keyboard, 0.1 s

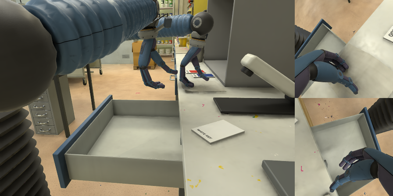R 66 167 650, 64 74 19, -71 67 -22, 52, tips 15 8 144, 23 75 142, 6 75 142, -10 76 137. L 219 224 801, 42 90 -9, 88 -43 -19, 51, tips 15 -8 144, 23 -74 142, 6 -74 142, -10 -76 137. Camera 1111, -1 35 94, 100 3 0

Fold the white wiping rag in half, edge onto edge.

R> f1 w5 x1 L> a6 e1
